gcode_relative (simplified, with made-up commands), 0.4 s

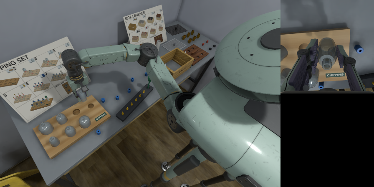R 691 244 919, 0 0 -100, -8 -100 0, 36. Base. Camera 164 408 1610, 39 -48 -79, -68 -73 11

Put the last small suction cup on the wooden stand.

G91 G1 X-22.2 Y56.2 Z-19.3 A-0.2 B0.0 C0.4 S30.5
